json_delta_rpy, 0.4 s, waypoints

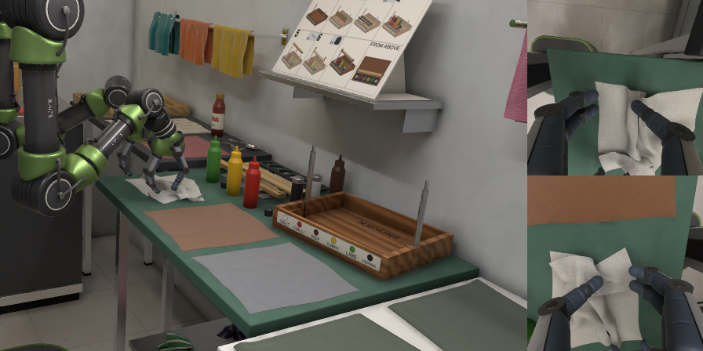R 421 -85 37, -1 0 -100, -100 1 1, 35, tips 0 -25 144, 12 27 146, -12 27 146. L 408 80 35, -1 0 -100, 100 0 -1, 44, tips 0 31 146, 12 -31 147, -12 -30 147. Base. Camera -183 -1454 532, 53 80 -28, 84 -53 10

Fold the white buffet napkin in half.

{"right": {"position": {"x": 0.0, "y": 0.0, "z": -10.0}, "rotation": {"roll": 0.2, "pitch": -0.1, "yaw": -0.6}, "grip": 0.22, "thumb": {"thumb_x": 0.0, "thumb_y": -0.3, "thumb_z": 0.8}, "index": {"index_x": 0.0, "index_y": -2.7, "index_z": 0.4}, "middle": {"middle_x": 0.0, "middle_y": -2.5, "middle_z": 0.4}}, "left": {"position": {"x": 0.0, "y": 0.0, "z": -10.0}, "grip": 0.24, "thumb": {"thumb_x": 0.0, "thumb_y": -8.6, "thumb_z": -2.0}, "index": {"index_x": 0.0, "index_y": 6.9, "index_z": -1.0}, "middle": {"middle_x": 0.0, "middle_y": 7.0, "middle_z": -1.0}}, "base": {"forward": -0.1, "left": -0.1, "turn_left": 0.0}}
